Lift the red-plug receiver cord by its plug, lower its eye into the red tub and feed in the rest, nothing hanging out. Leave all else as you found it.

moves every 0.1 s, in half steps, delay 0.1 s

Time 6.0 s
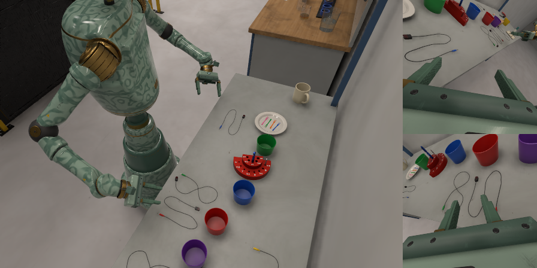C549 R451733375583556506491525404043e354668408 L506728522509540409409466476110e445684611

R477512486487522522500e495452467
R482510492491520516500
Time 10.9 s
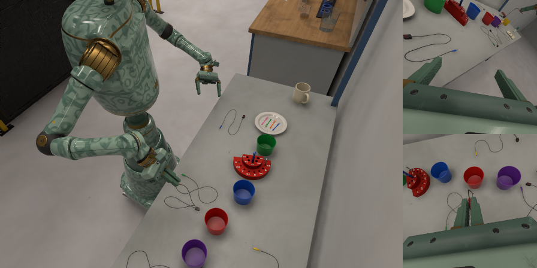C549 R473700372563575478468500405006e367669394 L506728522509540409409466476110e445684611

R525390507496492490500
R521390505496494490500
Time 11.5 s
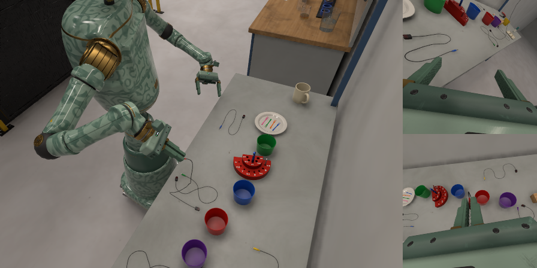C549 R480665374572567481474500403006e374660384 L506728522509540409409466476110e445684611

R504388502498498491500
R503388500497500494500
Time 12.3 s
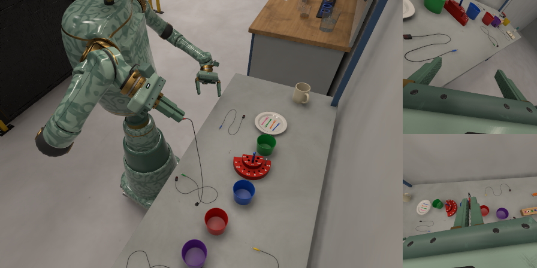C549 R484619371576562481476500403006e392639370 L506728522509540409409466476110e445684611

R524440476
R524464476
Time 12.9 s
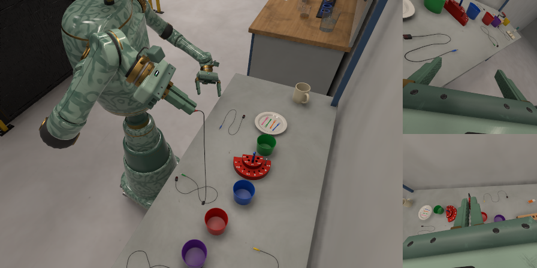C549 R491607364576562481475500403006e402627367 L506728522509540409409466476110e445684611

R524498476
R527498476
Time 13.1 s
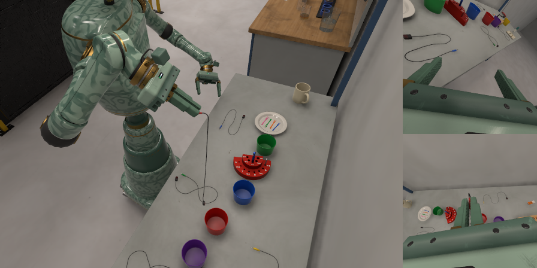C549 R495607361576562481475500403006e403625367 L506728522509540409409466476110e445684611

R525500477
R523500477
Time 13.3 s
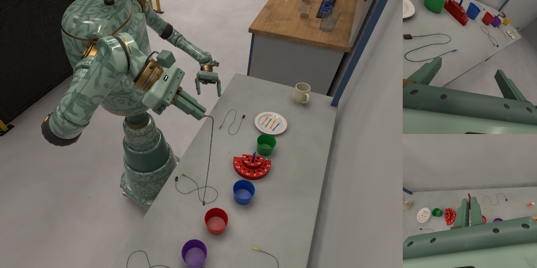C549 R498607358576562481475500403006e404624367 L506728522509540409409466476110e445684611

R514498485
hold
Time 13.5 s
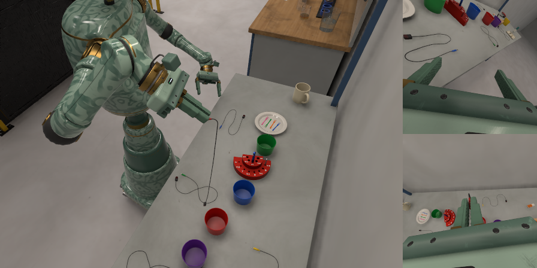C549 R499607356576562481475500403006e405623367 L506728522509540409409466476110e445684611

hold
hold
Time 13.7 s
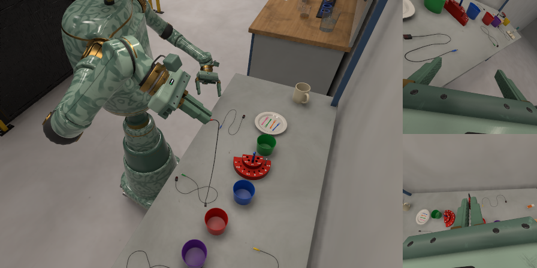C549 R500607356576562481475500403006e406623367 L506728522509540409409466476110e445684611

hold
hold
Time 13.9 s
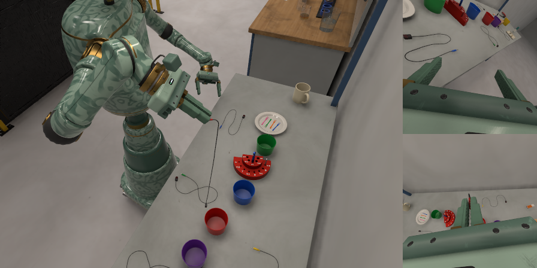C549 R500607356576562481475500403006e406623367 L506728522509540409409466476110e445684611

hold
hold
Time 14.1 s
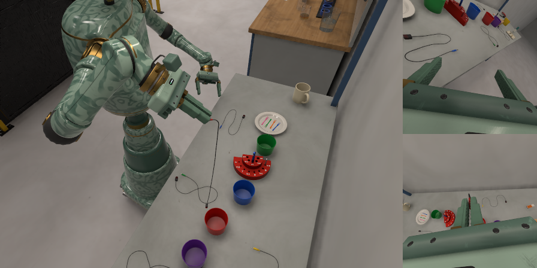C549 R500607356576562481475500403006e406623367 L506728522509540409409466476110e445684611

hold
hold
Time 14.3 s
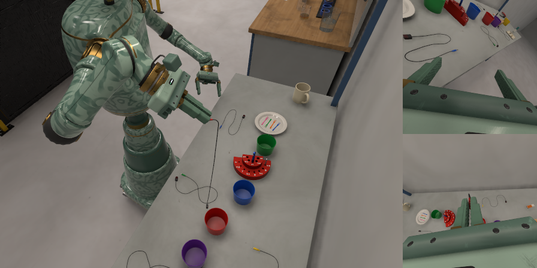C549 R500607356576562481475500403006e406623367 L506728522509540409409466476110e445684611

hold
hold
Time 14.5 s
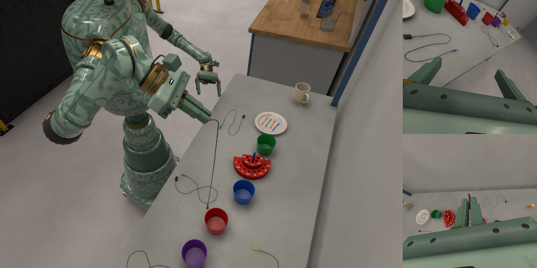C549 R500607356576562481475500403006e406623367 L506728522509540409409466476110e445684611

hold
hold
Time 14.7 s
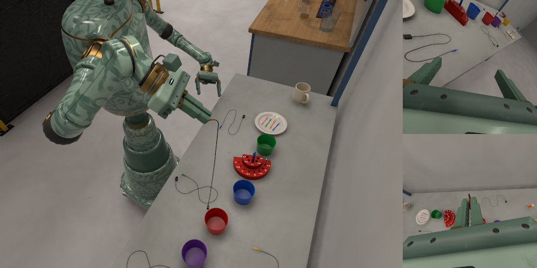C549 R500607356576562481475500403006e406623367 L506728522509540409409466476110e445684611

hold
hold
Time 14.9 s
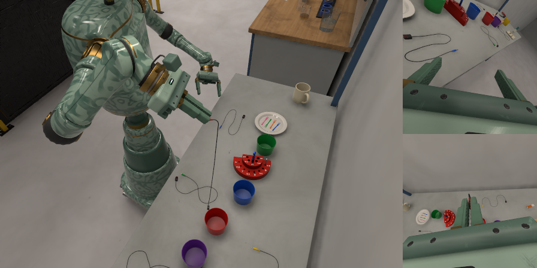C549 R500607356576562481475500403006e406623367 L506728522509540409409466476110e445684611

hold
hold
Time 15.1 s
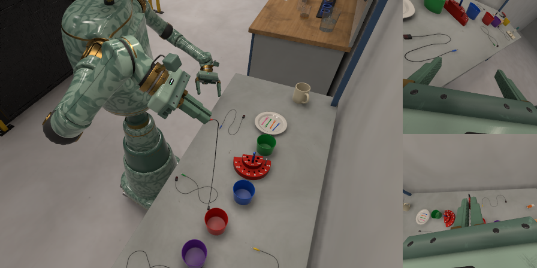C549 R500607356576562481475500403006e406623367 L506728522509540409409466476110e445684611

hold
hold
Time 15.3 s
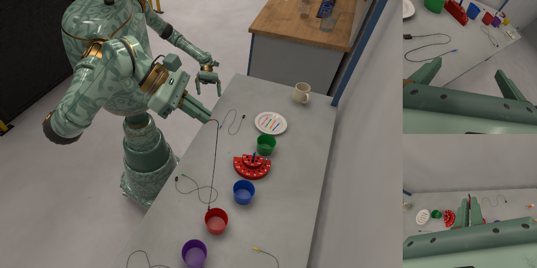C549 R500607356576562481475500403006e406623367 L506728522509540409409466476110e445684611

hold
hold
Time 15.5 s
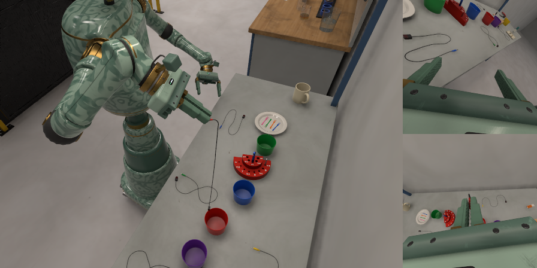C549 R500607356576562481475500403006e406623367 L506728522509540409409466476110e445684611

hold
hold
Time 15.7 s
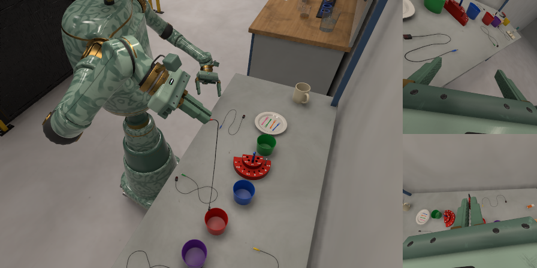C549 R500607356576562481475500403006e406623367 L506728522509540409409466476110e445684611

hold
hold
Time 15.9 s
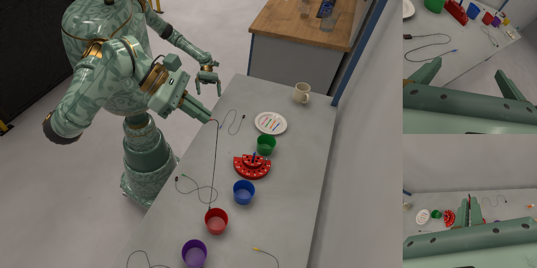C549 R500607356576562481475500403006e406623367 L506728522509540409409466476110e445684611

hold
hold
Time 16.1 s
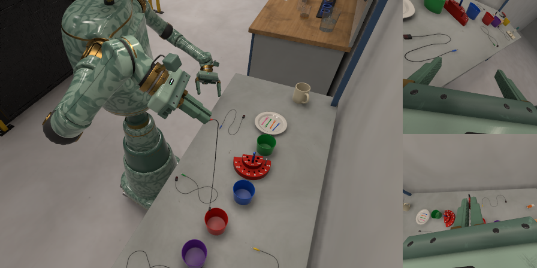C549 R500607356576562481475500403006e406623367 L506728522509540409409466476110e445684611

hold
hold
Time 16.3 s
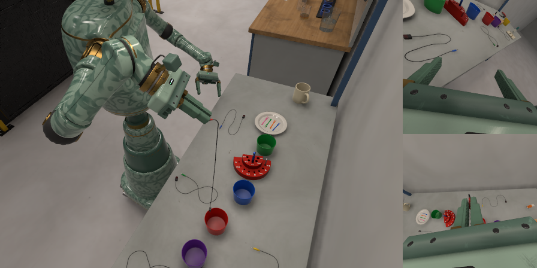C549 R500607356576562481475500403006e406623367 L506728522509540409409466476110e445684611

hold
hold
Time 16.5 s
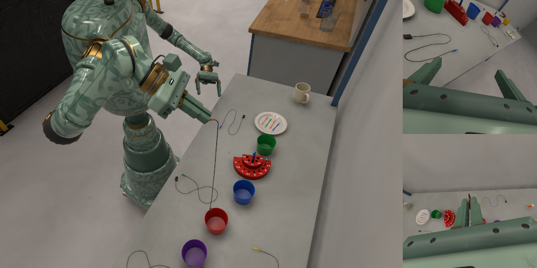C549 R500607356576562481475500403006e406623367 L506728522509540409409466476110e445684611

hold
hold
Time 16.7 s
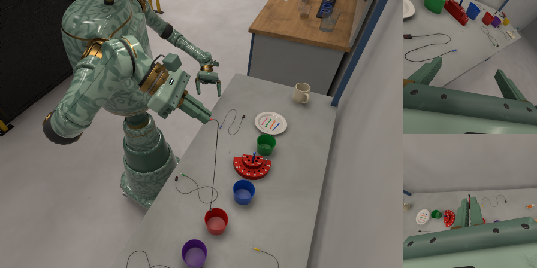C549 R500607356576562481475500403006e406623367 L506728522509540409409466476110e445684611

hold
hold
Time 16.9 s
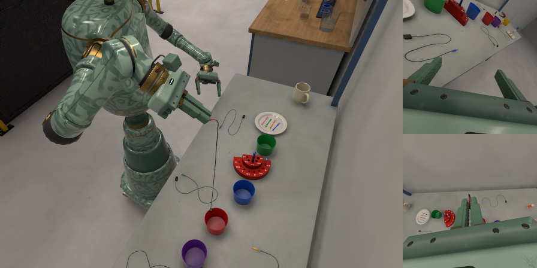C549 R500607356576562481475500403006e406623367 L506728522509540409409466476110e445684611

hold
hold
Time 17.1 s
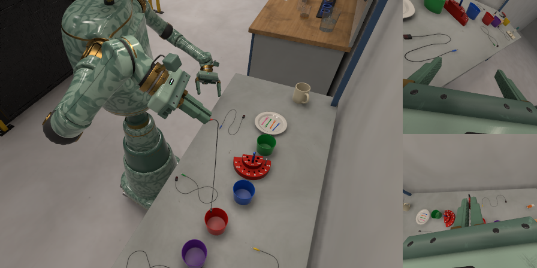C549 R500607356576562481475500403006e406623367 L506728522509540409409466476110e445684611

hold
hold
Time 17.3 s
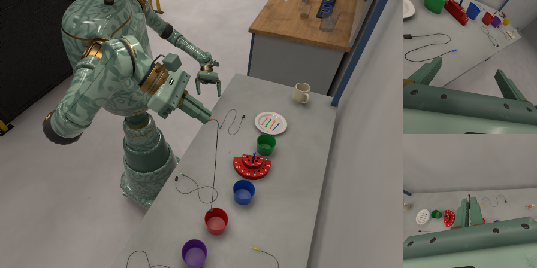C549 R500607356576562481475500403006e406623367 L506728522509540409409466476110e445684611

hold
hold
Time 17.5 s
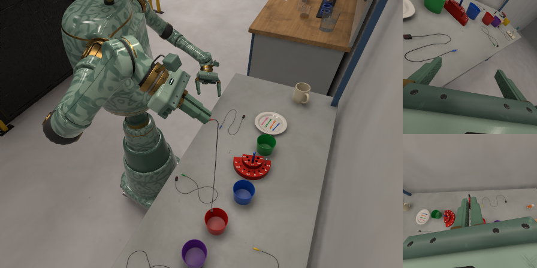C549 R500607356576562481475500403006e406623367 L506728522509540409409466476110e445684611

hold
hold
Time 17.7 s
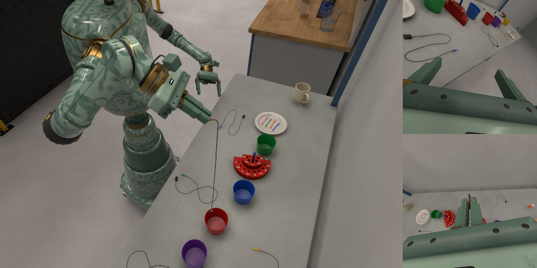C549 R500607356576562481475500403006e406623367 L506728522509540409409466476110e445684611

hold
hold
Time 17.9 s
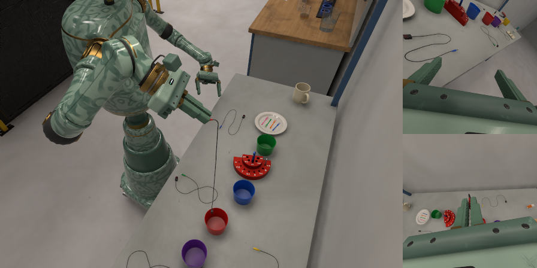C549 R500607356576562481475500403006e406623367 L506728522509540409409466476110e445684611

hold
hold
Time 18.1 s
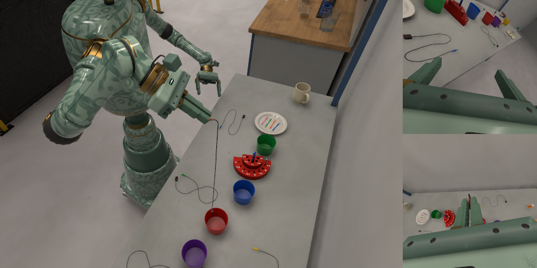C549 R500607356576562481475500403006e406623367 L506728522509540409409466476110e445684611

hold
hold
hold
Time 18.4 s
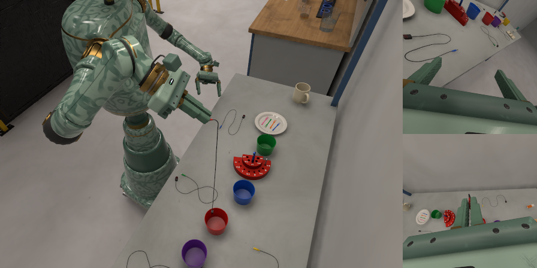C549 R500607356576562481475500403006e406623367 L506728522509540409409466476110e445684611

R499518501
R499538501499500499500
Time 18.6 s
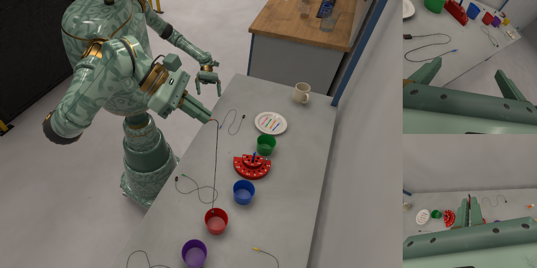C549 R500607356576562481475500403006e406623367 L506728522509540409409466476110e445684611

R499548501
R499546501
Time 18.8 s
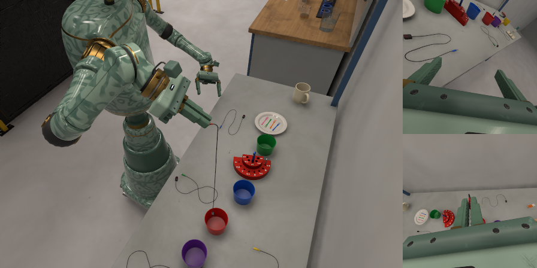C549 R500612356576561480475500403006e404625367 L506728522509540409409466476110e445684611

R499542501
R494536500
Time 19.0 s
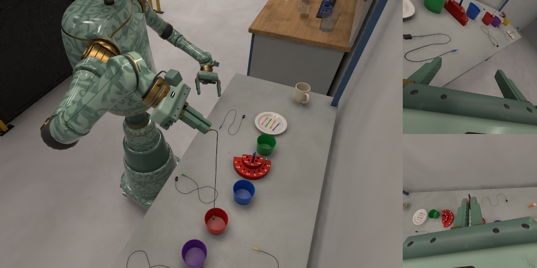C549 R500617356576561480475500403006e402628367 L506728522509540409409466476110e445684611

R472526493501500501500e471522504
R447518483501500504500e463524506
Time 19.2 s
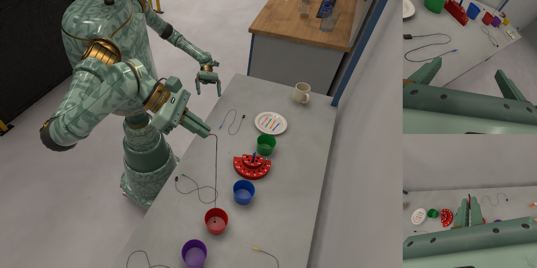C549 R499620356576561480475500403006e400630368 L506728522509540409409466476110e445684611

R442516453503500506500
R457518425
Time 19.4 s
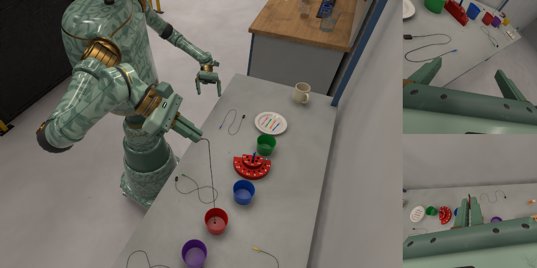C549 R494622354576562480475500403006e396633368 L506728522509540409409466476110e445684611

R492518408500500500500
R528518408499500496500
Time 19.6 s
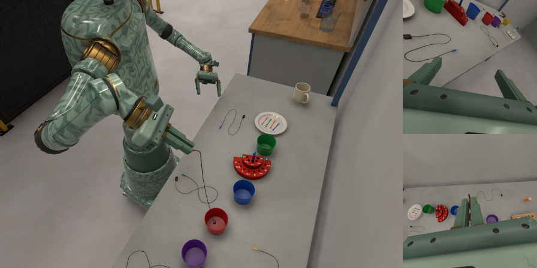C549 R489624347575564481476500403006e394635369 L506728522509540409409466476110e445684611

R562516426496502493500
R584516449496502490500
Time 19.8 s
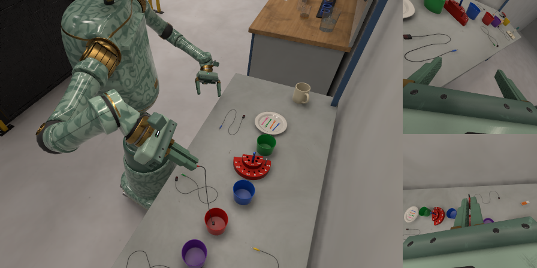C549 R493626335576562482476501403006e396634369 L506728521509540409409466476110e445684611

R596514484496502490500
R598516514496502490500
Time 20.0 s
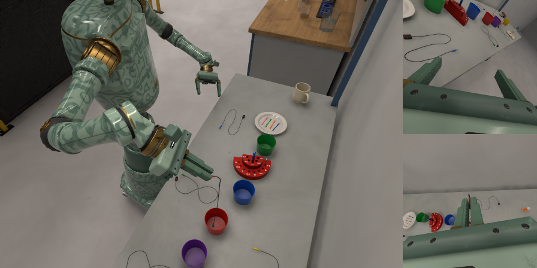C549 R503628330578560481476501403006e400630368 L506728522509540409409466476110e445684611

R590518543
R580520565497500494500
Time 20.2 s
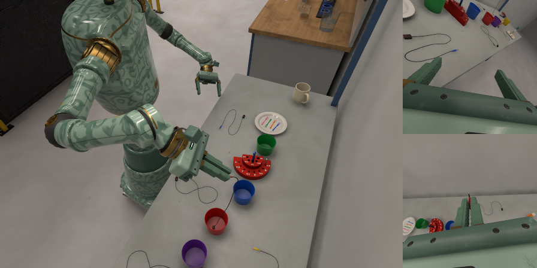C549 R513630333579558479475500403006e405626367 L506728522509540409409466476110e445684611

R563524583
R546526596
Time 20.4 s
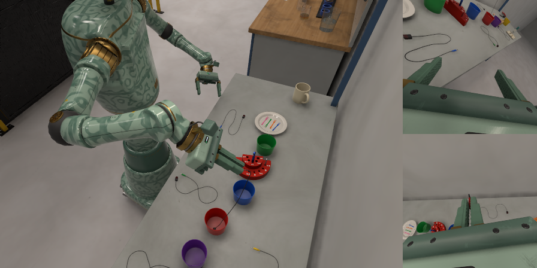C549 R521633340580556479475500403006e409624367 L506728522509540409409466476110e445684611

R524528602501498501500
R503532605501498504500
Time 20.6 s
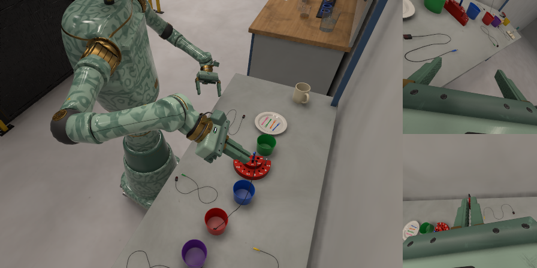C549 R525636350580556479475500403006e410622367 L506728522509540409409466476110e445684611

R480534604504500507500
R462532598502500509500
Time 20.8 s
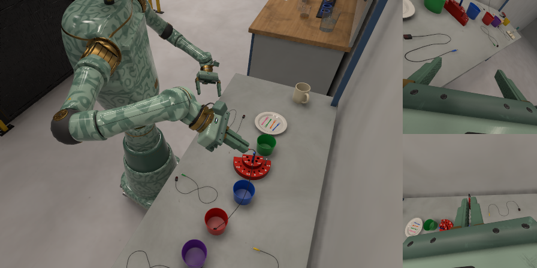C549 R524639361579558479475499403006e411623367 L506728522509540409409466476110e445684611

R440532586504498510500
R424532574504498513500
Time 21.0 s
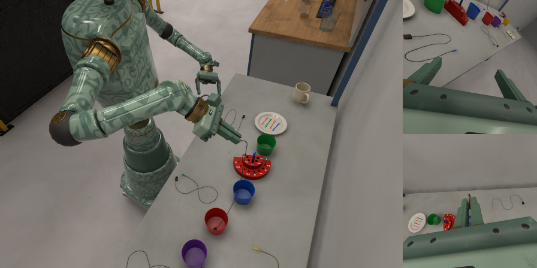C549 R520643371577560479475499403006e409624367 L506728522509540409409466476110e445684611

R408532556505500514500
R399532537505500517500e443550508
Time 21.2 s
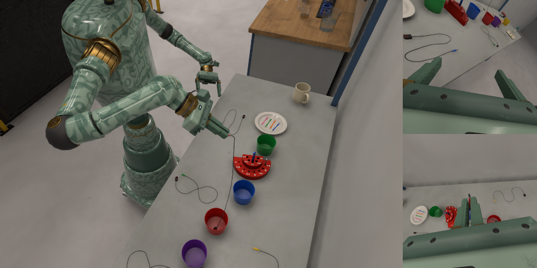C549 R514645377576563480475500403006e405628367 L506728522509540409409466476110e445684611

R392532514505500517500e427556514
R390534491503500516500e417560524
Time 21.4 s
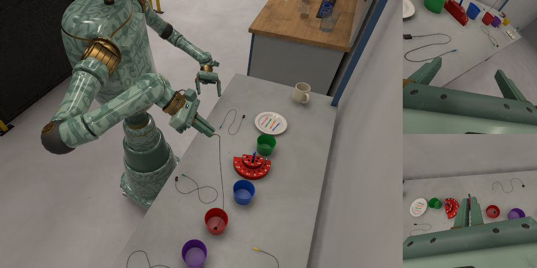C549 R500649381571568481475500403006e399634368 L506728522509540409409466476110e445684611

R394532466505500514500
R404530446504500513500
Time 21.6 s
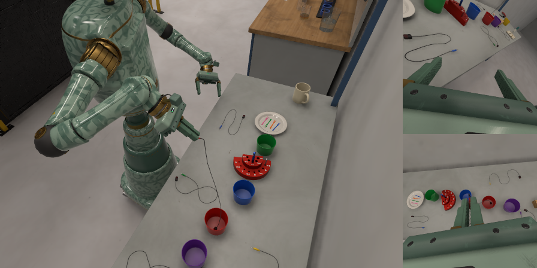C549 R489653380568571482475500403006e390641371 L506728522509540409409466476110e445684611

R419530425502500511500
R434528408502500509500
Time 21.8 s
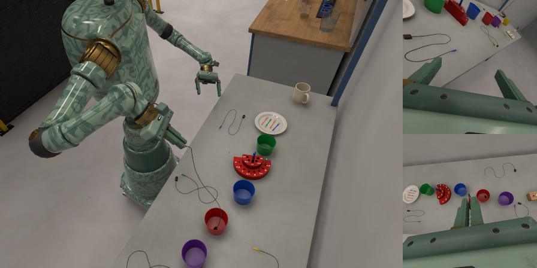C549 R479656374565574483475500403006e381646375 L506728522509540409409466476110e445684611

R458524396e478524520
R479522390500500503500e500516506
